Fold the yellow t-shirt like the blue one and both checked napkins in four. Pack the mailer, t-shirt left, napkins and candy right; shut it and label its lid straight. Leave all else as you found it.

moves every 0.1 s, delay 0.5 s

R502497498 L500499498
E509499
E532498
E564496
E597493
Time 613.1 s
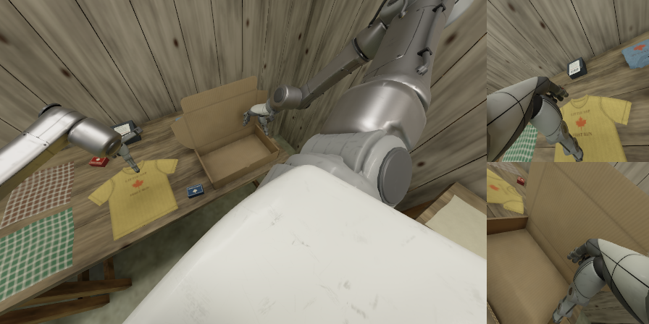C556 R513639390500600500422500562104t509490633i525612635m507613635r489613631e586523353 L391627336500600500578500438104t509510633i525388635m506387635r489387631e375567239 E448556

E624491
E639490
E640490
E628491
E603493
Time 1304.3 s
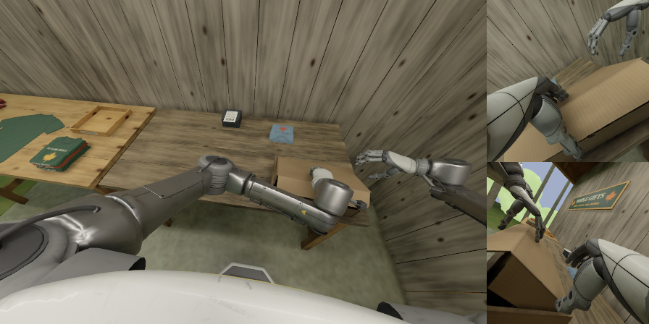C552 R627641349452585521429448548077t511504634i525597635m507598635r488598631e644581253 L573643328511599512477514404103t509508634i525389635m506389635r488388631e474604318 E509552

R461509534497494486500
R462511527497495488500t500499500i500501500r500501500
R464513520497496490500
R465515515498497492500
R465518513499498494500
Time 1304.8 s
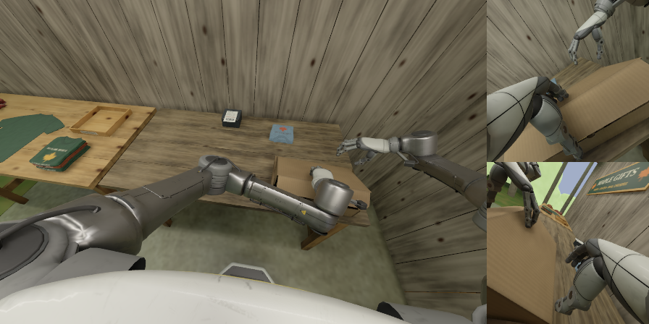C552 R617645368471595510415469542079t511503634i525599635m507599635r488599632e636579275 L573643327511599512477514404103t509508634i525389635m507389635r488388631e474604317 E509552

R467520511499498495500
R472520508499498496500
R479519504500498496500
R487517501
R493514498
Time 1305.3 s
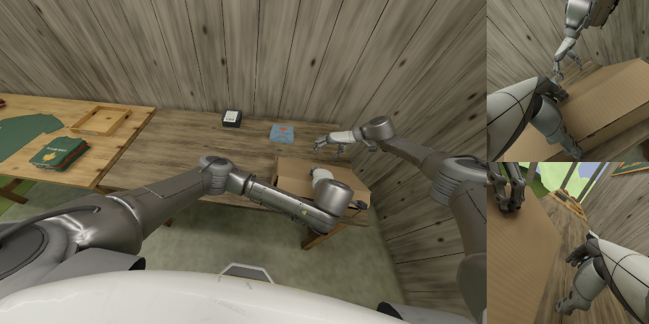C552 R598653381489599503407488536081t511502634i525600635m507599635r488600632e622578292 L573643327511599512477514404103t509508634i525389635m507389635r488388631e475604317 E509552

R496513497500500499500
R496511497 Lm499501501
R497508496
R497504495
R497502495
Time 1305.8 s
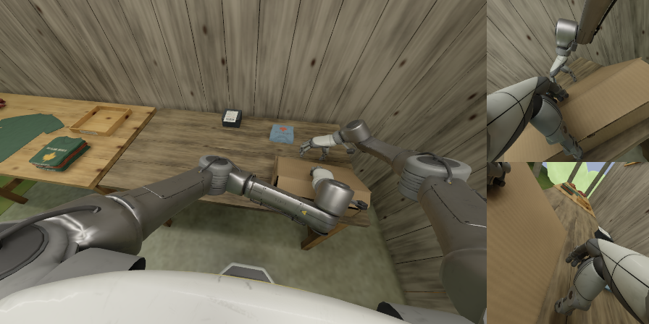C552 R587664385495600501406494533081t511502634i525600635m507599635r488600632e611584299 L573643327511599512477514404103t509508634i525389635m507389635r488388631e475604317 E509552

R498501495
R498500494
R498499495
hold
hold
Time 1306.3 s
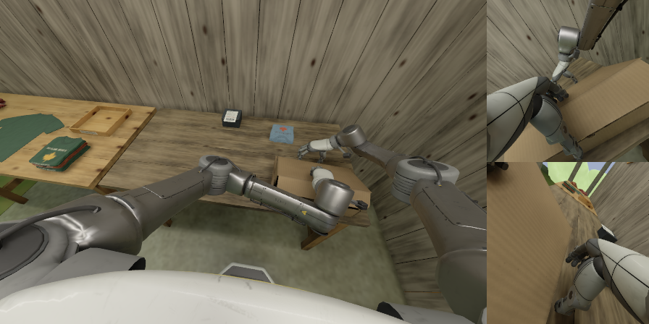C552 R586669384495600501406495533081t511502634i525600635m507599635r488600632e609588300 L573643327511599512477514404103t509508634i525389635m506389636r488388631e475604317 E509552

L499499501499500500500t500498500i500502500m500499500r500503500
L499499502498500500500t500495501i500503501m500501500r500506500
L499498502497499500500t500492502i500505501m500502500r500506500
L499498502497499500500t500493501m500503500
L499498502498500500500t500493501
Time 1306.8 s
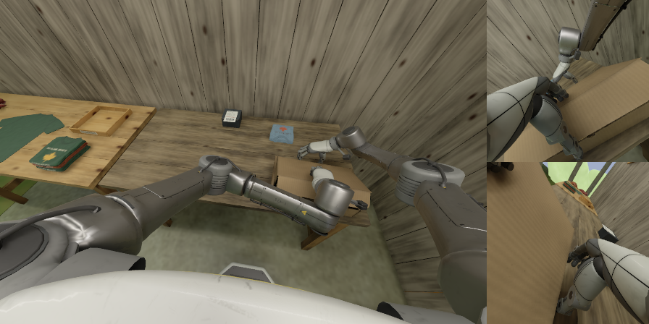C552 R586670382495600501406495533081t511502634i525600635m507599635r488600632e610588298 L573643327511599512477514404103t509508634i525389635m506389636r488388631e475604317 E509552

L499499502498500500500t500493501r500502501
L499499503t500493502
L499500503t500493502
L499500503t500492501m500501500r500501500
L499501502500500500500
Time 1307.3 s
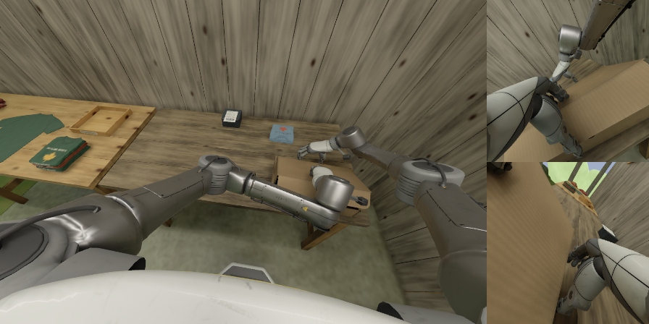C552 R586670382495600501406495533081t511502634i525600635m507599635r488600632e610588298 L573643328511599508477511403099t509506634i525392636m506390635r488394631e475604317 E509552

L499502501502500499500
L499503500504500499500
L499505499505500499500
L499505499506500499500
L499505500505500499500
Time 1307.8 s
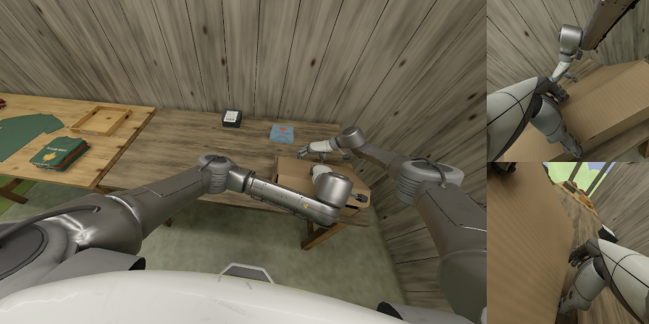C552 R586670382495600501406495533081t511502634i525600635m507599635r488600632e610588298 L573642330511599507477510403098t509506634i525393636m507390635r488395631e475603318 E509552

L499505500505500499500t500492501i500503500m500502500r500502500
L499505500505500498500t500493501
L499504500505500498500t500493501i500503500
L499504500505500499500t500493501m500502501r500502501
L499504500505500499500t500492501i500503501e502498501
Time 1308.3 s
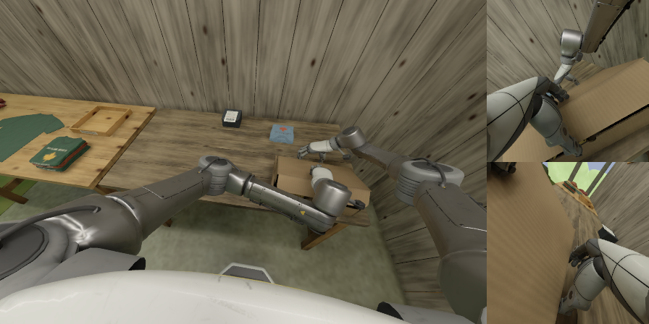C552 R586670382495600501406495533081t511502634i525600635m507599635r488600632e610588298 L574644330513598517477519405096t510505634i525393636m507391635r488395631e475604317 E509552

L499503500505500499500t500493501e502495503
Ri500501500 L499503501505500499500t500493501e503494504
L499503501504499498500t500492501i500503500m500502500e503493504
L499503501504500498500t499491501i499503500
L499503501505500499500t499490501i499503500m500502500e503496501
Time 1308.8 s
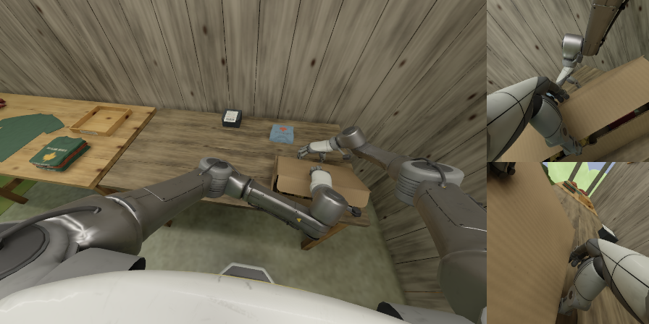C552 R586670382495600501406495533081t511502634i525600635m507599635r488600632e610588298 L574646330515595526478529407093t510503634i525395636m507393635r488396631e474606316 E509552

L499503501505500499500t499489501i499505501m500503500
R499499498 L499502501504500499500t499489501i500506501m500503500r500502500
L499502501504500499500t499488501i500507501m500503500
L499502501504500499500t498487500m500503500r500502500
Ri501499499 L499502501503499499500t498487500i499507500m500503500r500503500
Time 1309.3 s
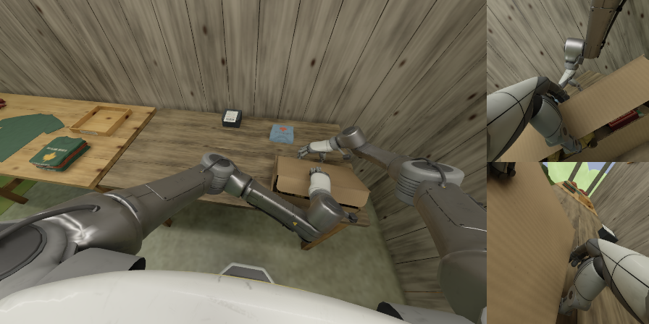C552 R586670382495600501406495533081t511502634i525600636m507599635r488600632e610588298 L574647331518592535479538410088t510500635i525397636m507394636r489397632e475603318 E509552

L500502501503499499500t498486500i499508501m500504500
Ri501500500 L500501501503500499500t498485500i499510501m500505500r500504500
L499501501502500500500t498483499i499511500m500505500
Lt498482499m500505500r501504500
Lt498480499i499512500m500506500r501505500
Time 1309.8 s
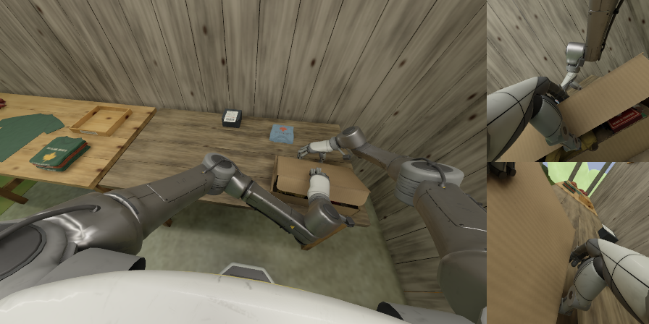C552 R586670382495600501406495533081t511502634i524600635m507599635r488600632e610588298 L574648331520588543479546414082t511496635i525399636m507397636r489398632e476603317 E509552

Lt498478498i499514500m500508500r500505500
L499500499t498477498i499515500r500505500
L499500499499500500500t497476498i499516500m500509500r500506500
Lt497476498
L501500499498500500500t499489500i499507501m500504500r500502500
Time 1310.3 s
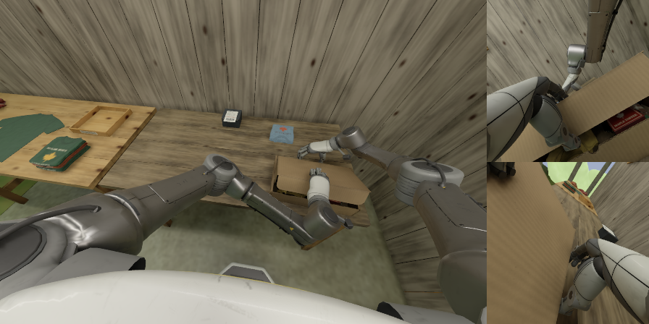C552 R586670382495600501406495533081t511502634i525600635m507599635r488600632e610588298 L574649332520586546480550416078t511494635i525401636m507399635r489400631e477603316 E509552

L503499499496499501500t500499500i500499500m500499500r500499500
L504499498495499501500t500501500
L504499499495500501500m500499500r500499500
L503498499495500501500t500498500i500499500r500499500
L501497499494500501500t500498500m500499500r500499500
